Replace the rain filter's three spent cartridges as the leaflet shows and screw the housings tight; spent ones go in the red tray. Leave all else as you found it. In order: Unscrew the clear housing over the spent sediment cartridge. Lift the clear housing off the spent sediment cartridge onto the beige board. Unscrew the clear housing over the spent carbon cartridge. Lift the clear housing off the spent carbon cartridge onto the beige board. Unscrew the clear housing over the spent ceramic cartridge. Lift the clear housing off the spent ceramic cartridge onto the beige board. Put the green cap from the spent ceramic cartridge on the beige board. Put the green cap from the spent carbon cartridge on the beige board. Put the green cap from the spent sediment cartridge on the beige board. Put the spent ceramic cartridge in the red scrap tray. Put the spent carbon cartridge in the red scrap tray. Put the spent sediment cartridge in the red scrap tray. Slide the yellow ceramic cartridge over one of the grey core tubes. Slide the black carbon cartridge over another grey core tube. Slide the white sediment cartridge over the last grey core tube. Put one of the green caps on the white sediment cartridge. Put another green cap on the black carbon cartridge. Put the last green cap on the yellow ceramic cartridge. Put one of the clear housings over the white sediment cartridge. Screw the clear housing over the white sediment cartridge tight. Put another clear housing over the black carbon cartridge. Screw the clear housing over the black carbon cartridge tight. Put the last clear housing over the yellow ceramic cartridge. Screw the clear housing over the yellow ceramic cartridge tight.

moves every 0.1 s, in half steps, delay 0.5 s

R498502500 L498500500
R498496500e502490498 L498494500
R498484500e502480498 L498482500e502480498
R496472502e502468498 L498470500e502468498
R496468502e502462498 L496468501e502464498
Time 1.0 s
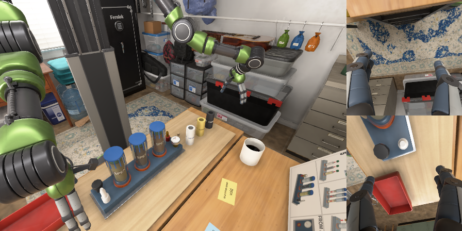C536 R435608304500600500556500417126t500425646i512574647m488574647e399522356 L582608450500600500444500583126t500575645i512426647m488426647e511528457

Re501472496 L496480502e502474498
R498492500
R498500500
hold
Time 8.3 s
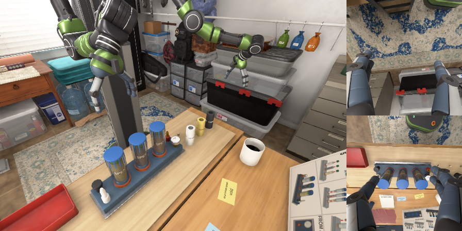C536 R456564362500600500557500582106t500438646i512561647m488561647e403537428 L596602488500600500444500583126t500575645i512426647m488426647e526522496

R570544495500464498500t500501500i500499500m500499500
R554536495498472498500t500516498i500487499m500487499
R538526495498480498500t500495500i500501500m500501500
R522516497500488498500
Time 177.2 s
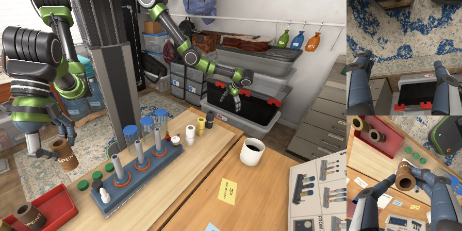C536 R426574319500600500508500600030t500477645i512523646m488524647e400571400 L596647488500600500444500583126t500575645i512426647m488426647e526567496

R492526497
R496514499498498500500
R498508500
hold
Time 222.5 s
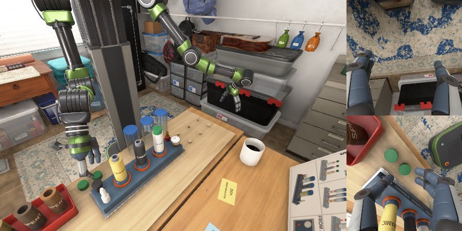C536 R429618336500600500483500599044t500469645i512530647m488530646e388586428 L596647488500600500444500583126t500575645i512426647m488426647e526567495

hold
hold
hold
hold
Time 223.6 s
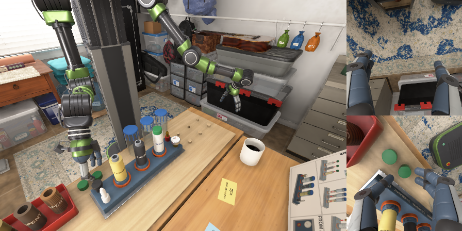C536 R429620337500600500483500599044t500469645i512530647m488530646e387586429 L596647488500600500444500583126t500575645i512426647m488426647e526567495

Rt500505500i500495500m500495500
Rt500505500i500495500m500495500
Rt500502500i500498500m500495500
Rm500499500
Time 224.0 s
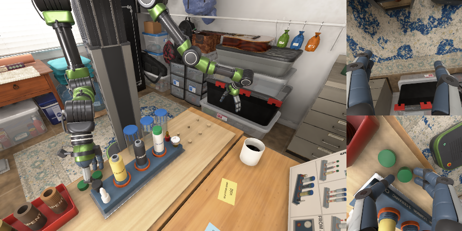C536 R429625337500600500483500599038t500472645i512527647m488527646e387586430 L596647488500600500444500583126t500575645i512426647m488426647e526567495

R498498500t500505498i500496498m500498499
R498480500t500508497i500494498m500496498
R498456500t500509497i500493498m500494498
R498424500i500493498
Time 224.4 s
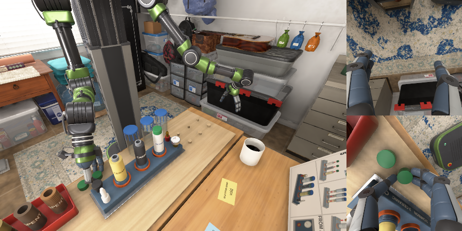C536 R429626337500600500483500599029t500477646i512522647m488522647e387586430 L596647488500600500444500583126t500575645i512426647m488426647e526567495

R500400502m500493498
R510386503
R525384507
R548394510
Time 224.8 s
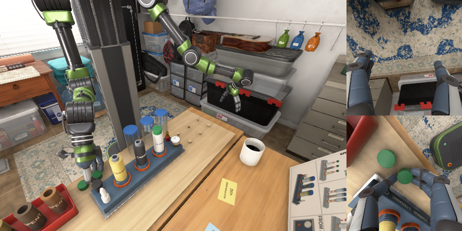C536 R429624337500600500483500599027t500478645i512522647m488522646e387586429 L596647488500600500444500583126t500575645i512426647m488426647e526567495

R570406513
R591426517
R603440519
R609452520
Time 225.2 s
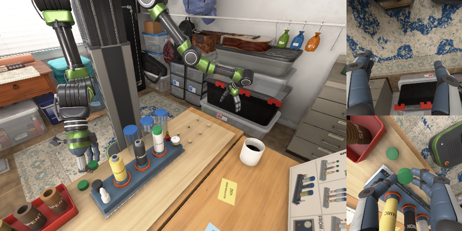C536 R431606337500600499483501599026t500478645i512522646m488522646e390584424 L596647488500600500444500583126t500575645i512426647m488426647e526567495

R609458520
R597470520
R581482516
R554498511
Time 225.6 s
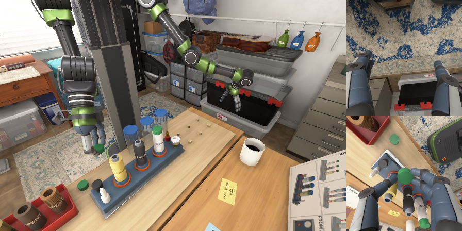C536 R442591339500600499483501599026t500478645i512522646m488522646e398581418 L596647488500600500444500583126t500575645i512426647m488426647e526567495

R533506506
R515512504
R506510501
hold
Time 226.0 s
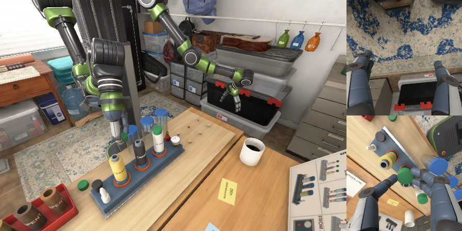C536 R462583342499600500483500599026t500478645i512521646m488522646e410575414 L596647488500600500444500583126t500575645i512426647m488426647e526567495

hold
hold
R498510500
R498516500
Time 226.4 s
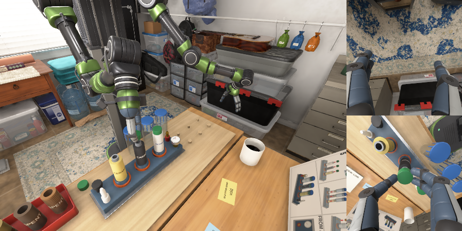C536 R470583344500600500483500599026t500478645i512521646m488522646e414573413 L596647488500600500444500583126t500575645i512426647m488426647e526567496

R498522500
R498522500
R498520502
R496516502
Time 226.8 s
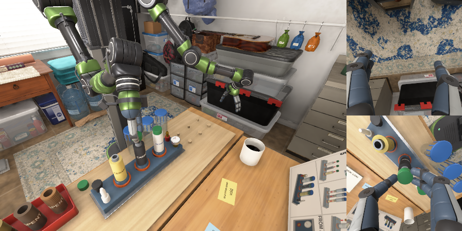C536 R471584344500600500483500599026t500478645i512521646m488522646e414573413 L596647488500600500444500583126t500575645i512426647m488426647e526567496

R496510501
hold
R498502500
hold
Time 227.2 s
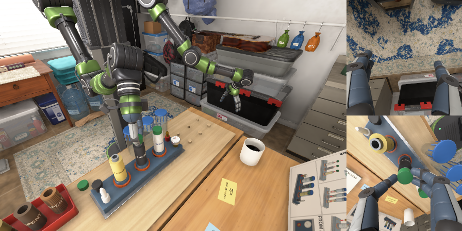C536 R471588344500600500483500599026t500478645i512521646m488522646e413574415 L596647488500600500444500583126t500575645i512426647m488426647e526567496

hold
R496510501
R496516501t500505499i500494499m500495499
R496516501t500502500i500498500m500498500
Rt500499500i500501500m500501500
Rt500498500i500502500m500502500
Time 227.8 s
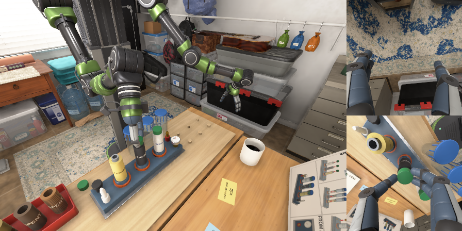C536 R471589344500600500483500599026t500478645i512521646m488522646e413574415 L596647488500600500444500583126t500575645i512426647m488426647e526567496

Rt500497500i500504500m500504500
Rt500496500i500505500m500505500
Rt500494500i500506500m500506500
hold
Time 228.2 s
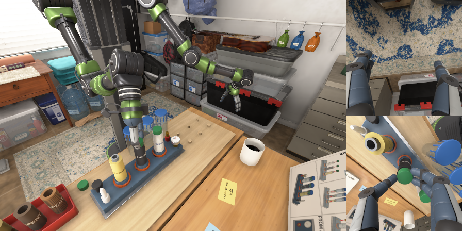C536 R471591344500600500483500599027t500478645i512522647m488522646e412575415 L596647488500600500444500583126t500575645i512426647m488426647e526567496

Ri500503500
Rt500498500
hold
hold
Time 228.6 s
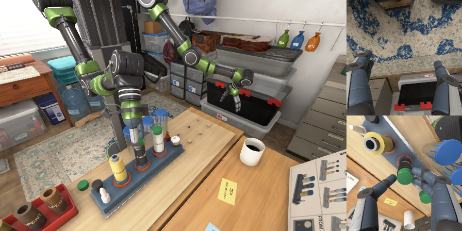C536 R471591344500600500483500599034t500474645i512525647m488525646e412575416 L596647488500600500444500583126t500575645i512426647m488426647e526567496

R498480500
R494460499
R473452491
R445460483
R414482475500502500500
R391504468502504500500
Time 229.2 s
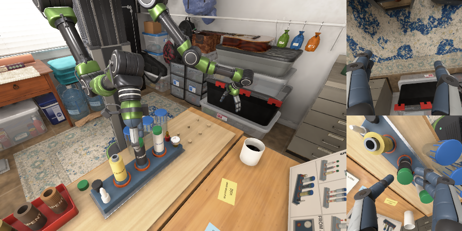C536 R471591344500600500483500599044t500469645i512530647m488530647e412575416 L596647488500600500444500583126t500575645i512426647m488426647e526567496

R380522463
R378530461500504500500
R380532463
R382536463500504500500
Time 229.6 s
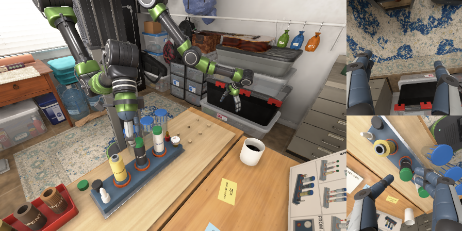C536 R465583342500600499483501599044t500469645i512530647m488530647e410575413 L596647488500600500444500583126t500575645i512426647m488426647e526567496

R389552466
R401572468500504500500
R426596477
R450610486498504500500
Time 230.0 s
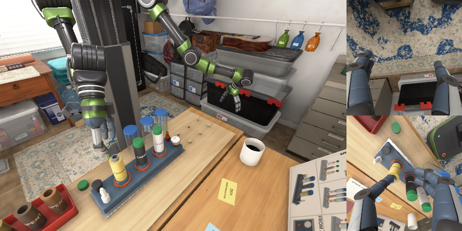C536 R444586335500600500486500599044t500469645i512530647m488530647e399579414 L596647488500600500444500583126t500575645i512426647m488426647e526567495

R473604493
R488590498
R496568501
R498550502500502500500
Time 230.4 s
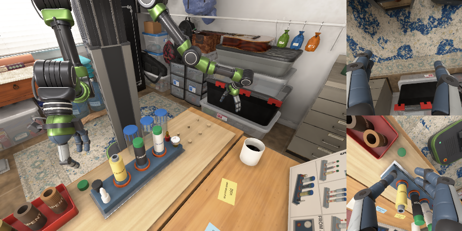C536 R427594329500600501488499599044t500469645i512530647m488530646e392581416 L596647488500600500444500583126t500575645i512426647m488426647e526567496

R498530502
R498516500
R498508500
hold
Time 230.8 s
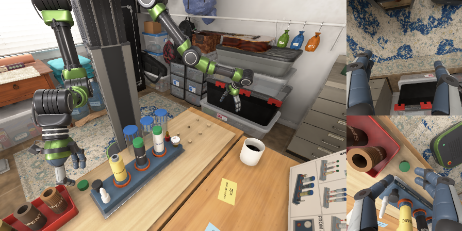C536 R420613327500600500489500599044t500469645i512530647m488530646e388584422 L596647488500600500444500583126t500575645i512426647m488426647e526567496

hold
hold
R498512500
R498524500
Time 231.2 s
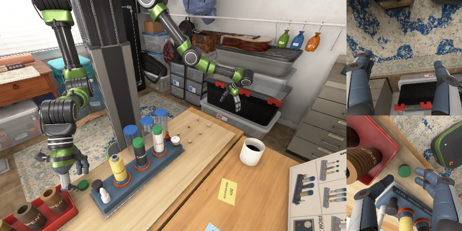C536 R420619327500600500490500600044t500469645i512530647m488530646e387584423 L596647488500600500444500583126t500575645i512426647m488426647e526567495

R498532500
R498530500t500504500i500495500m500496500
R498524500t500505500m500495500
R498518500i500494500
Rt500505500i500494500m500495500
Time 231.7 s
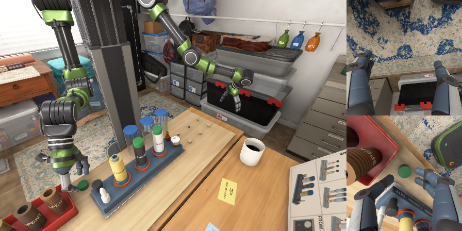C536 R420620327500600500490500600044t500469645i512530647m488530646e387584423 L596647488500600500444500583126t500575645i512426647m488426647e526567495

R498506500498500500500t500504500i500494500m500495500
Rt500504500i500494500m500495500
Rt500499500i500499500m500495500
Rt500501500i500498499m500499500
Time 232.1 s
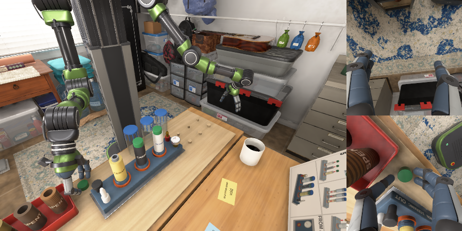C536 R420625327500600500490500600038t500472645i512527647m488527646e387585424 L596647488500600500444500583126t500575645i512426647m488426647e526567495

Rt500505499i500496499m500498500
Rt500509497i500494498m500497498
Rt500507498i500495499m500497499
Rt500507498i500494498m500495498
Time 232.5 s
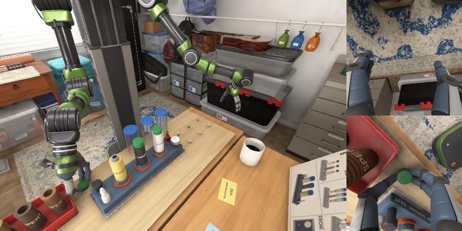C536 R420626327500600500490500600029t500476645i512521647m488522647e387585424 L596647488500600500444500583126t500575645i512426647m488426647e526567495

R498502502
hold
hold
R498502500
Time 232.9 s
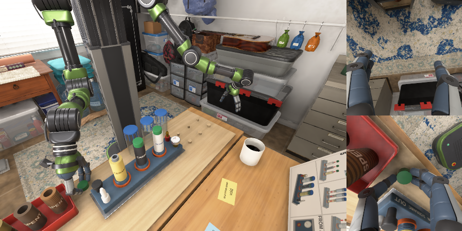C536 R420626327500600500490500600027t500476645i512520647m488521647e387585425 L596647488500600500444500583126t500575645i512426647m488426647e526567495

Ri500493498
R498490500t500507498
R498468500m500494499
R500434500
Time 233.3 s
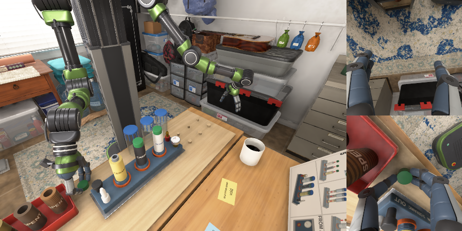C536 R420627327500600500490500600027t500477645i512520647m488521646e387585425 L596647488500600500444500583126t500575645i512426647m488426647e526567495

R502404500t500508498
R512384500
R529378502i500492498
R551386504m500493498
R575400504
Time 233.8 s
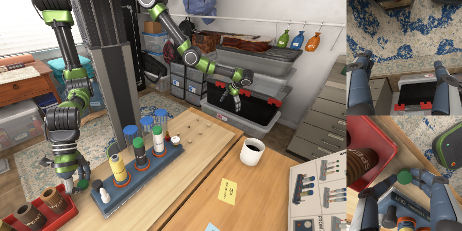C536 R420624327500600500490500600027t500477645i512520647m488521646e387585424 L596647488500600500444500583126t500575645i512426647m488426647e526567495

R593414504
R605428505
R605444505
R595460504
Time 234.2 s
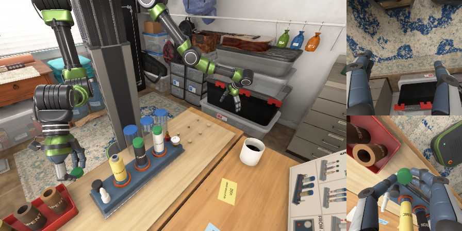C536 R423605327500600499490501600026t500477645i512520647m488521647e390583419 L596647488500600500444500583126t500575645i512426647m488426647e526567495

R575476504
R551494504
R529506502
R512510500
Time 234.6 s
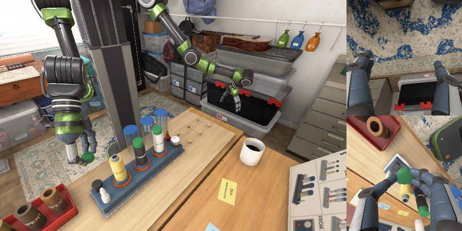C536 R439588328500600499490501600026t500477645i512520647m488521647e399577411 L596647488500600500444500583126t500575645i512426647m488426647e526567495

R504508499
hold
hold
hold
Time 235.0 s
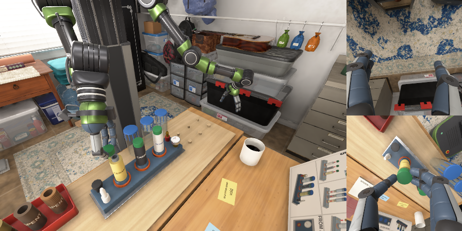C536 R454582329500600500490500600026t500477645i512520647m488521647e408572407 L596647488500600500444500583126t500575645i512426647m488426647e526567496

R496510502
R494516503500502500500
R494522503
R496520501
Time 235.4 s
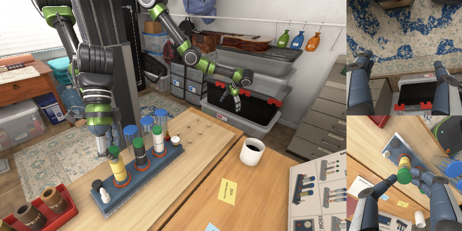C536 R456584329500600500490500600026t500477645i512520647m488521647e409572407 L596647488500600500444500583126t500575645i512426647m488426647e526567496

R496520501
R498516500
hold
hold
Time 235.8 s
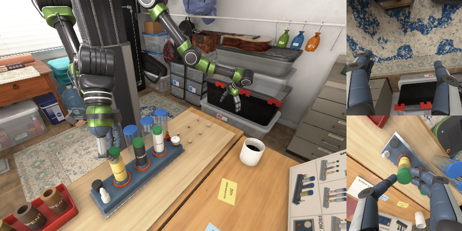C536 R456586329500600500491500600026t500477645i512520647m488521647e408573407 L596647488500600500444500583126t500575645i512426647m488426647e526567496

hold
R496510501
R496516501t500506498i500495498m500495498
R496514501t500502500i500498500m500498500
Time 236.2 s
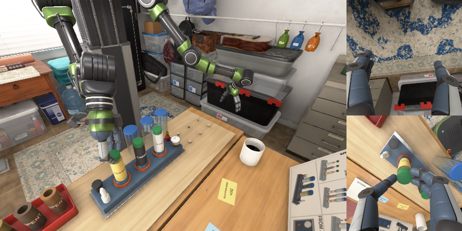C536 R456588329500600500491500600026t500477645i512520647m488521647e408573408 L596647488500600500444500583126t500575645i512426647m488426647e526567496

R498508500t500499500i500501500m500501500
Rt500498500i500502500m500502500
Rt500497500i500503500m500504500
Rt500496500i500504500m500505500
R496502501t500494500i500508500m500507500
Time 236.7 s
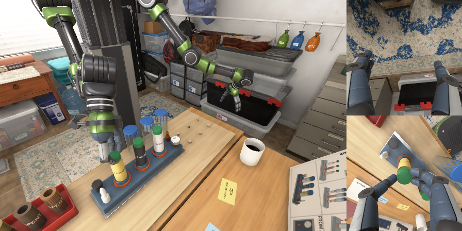C536 R456590329500600500491500600026t500477645i512520647m488521647e408574409 L596647488500600500444500583126t500575645i512426647m488426647e526567496

Rt500496500
hold
Rt500499500
hold
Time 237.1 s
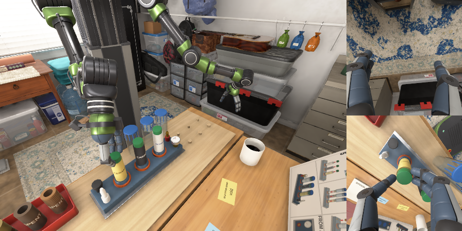C536 R456591329500600500491500600033t500473645i512523647m488524647e407574409 L596647488500600500444500583126t500575645i512426647m488426647e526567496

hold
R498482500t500492500i500508500m500508500
R499466506t500488500i500512500m500512500
R510458527m500511500
R521464554
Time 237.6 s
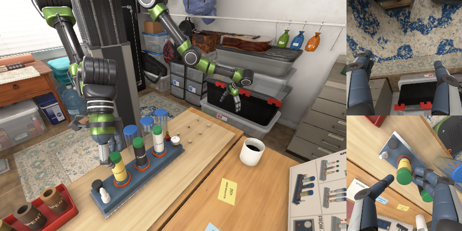C536 R456591329500600500491500600044t500469645i512530647m488530647e407574409 L596647488500600500444500583126t500575645i512426647m488426647e526567496

R533476584
R542488604
R545498615
R548502619
R548506619502500500500
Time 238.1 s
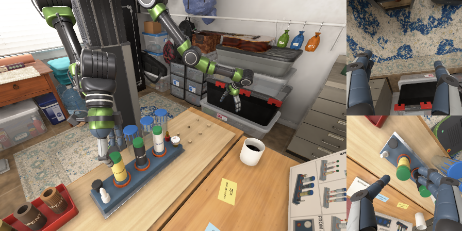C536 R457586330500600500491500600063t500459645i512539647m488539647e408573408 L596647488500600500444500583126t500575645i512426647m488426647e526567496

R547506617
R547506617
R548506619
R548508619
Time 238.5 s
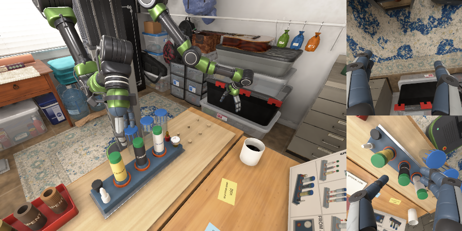C536 R464582347500600499491501600067t500457645i512542647m488541647e411576416 L596647488500600500444500583126t500575645i512426647m488426647e526567496

R547514615
R539524598
R530532577
R518534548
